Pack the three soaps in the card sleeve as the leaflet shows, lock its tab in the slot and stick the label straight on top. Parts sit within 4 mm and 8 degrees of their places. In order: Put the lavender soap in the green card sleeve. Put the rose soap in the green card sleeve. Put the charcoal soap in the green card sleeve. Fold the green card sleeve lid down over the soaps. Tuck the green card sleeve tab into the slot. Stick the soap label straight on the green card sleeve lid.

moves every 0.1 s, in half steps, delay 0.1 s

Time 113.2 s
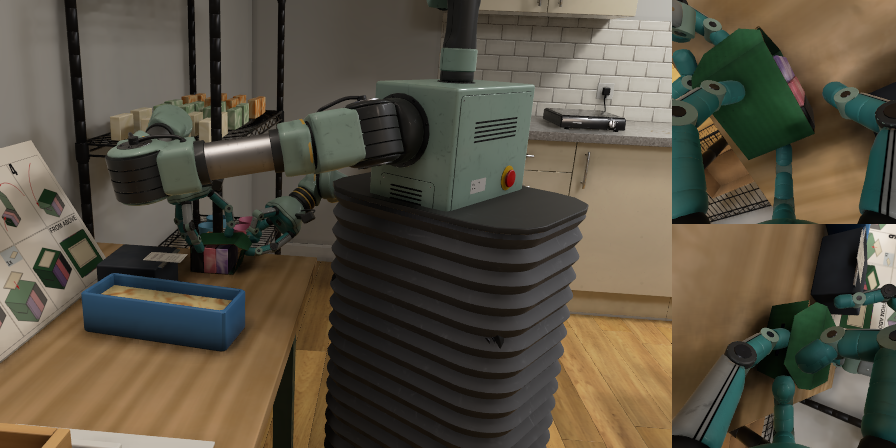C517 R459608557437552442426438524010t500499647i516510608m483509608e551603627 L437601552530595498492500400076t500546646i541477647m460477647e428551484

R500512500m501501500
R496518500 Lm502500499
R494518499t500501499
R490514501 L503498499501500503500
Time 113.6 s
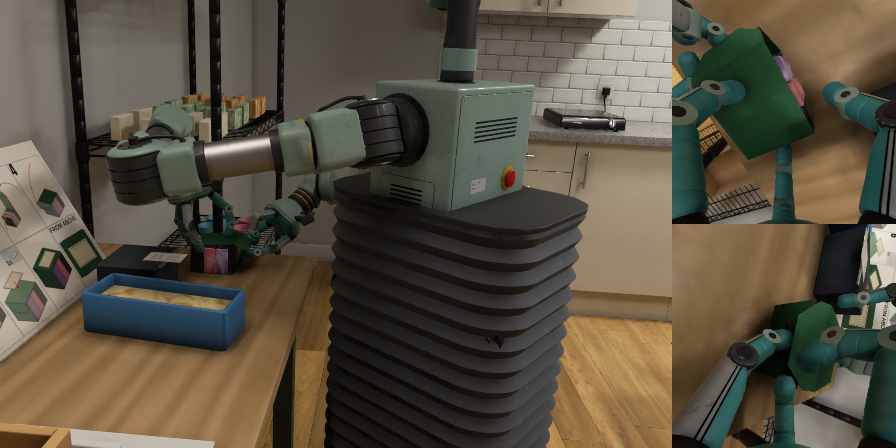C517 R458610557437552442426437524010t500501646i516510608m484510608e551603626 L437601552530595497492500400076t500546646i541477647m461477647e428551484

R488508500t500498500 L503498499i499500500m500499500
R490502501t500498501m499499500 L503502499500500507500
L503504499501500510500
R500500500 L503506499502500513500m499500501
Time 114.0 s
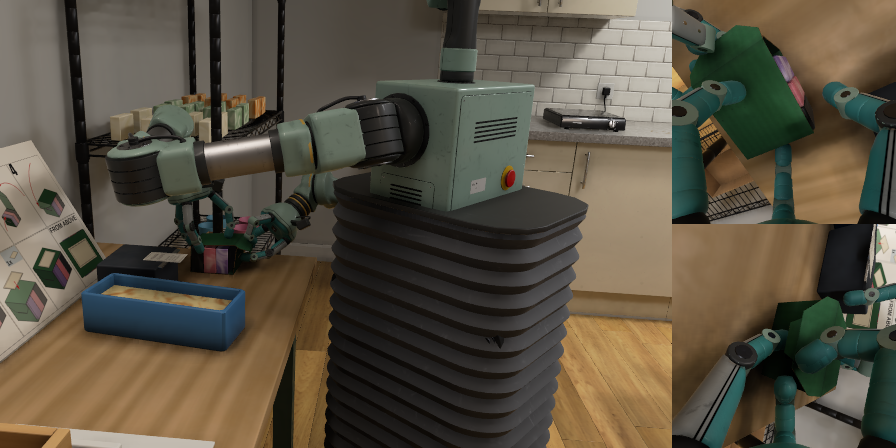C517 R456612557437552442426437524010t500501646i516510608m484510608e551604625 L437602552528596498492500400076t500546646i540477647m461477646e428552484

R503500499 L503506499502500513500
R511500497 Lm499501500
R523500497e515510498 L503504499
R534500497
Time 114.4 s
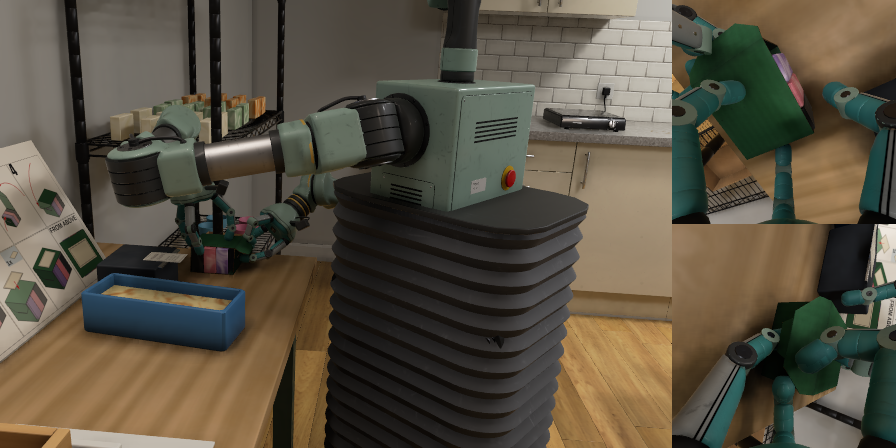C517 R456612557437552442426437524009t500500647i516510608m483509608e551604625 L437603552522597499492501400076t500546646i541477646m460477647e428552483

R540498499
R542490497 Li498499500
R539484498 L503502499498500503500
R527474498 Li498499501
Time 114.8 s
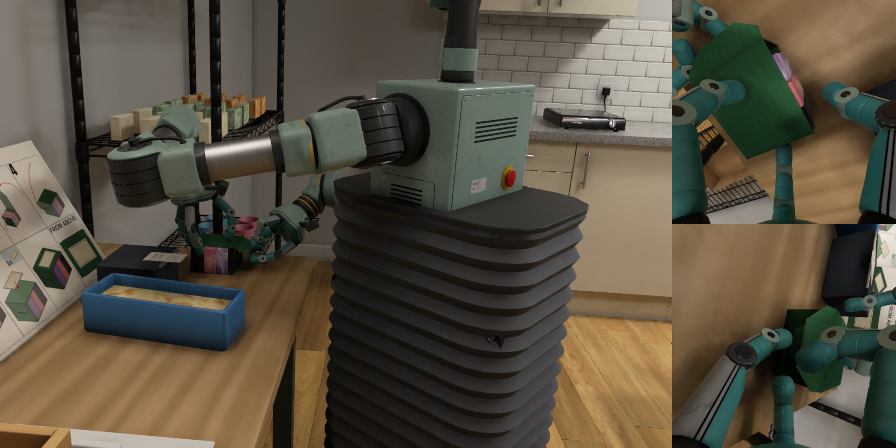C517 R462612557437552442426437524009t500500647i516510608m483509608e555606625 L437603552522597499492501400076t500546646i541477646m460477646e428552483

R515464498
R503460499
R493462500
R490472501 Li497499501
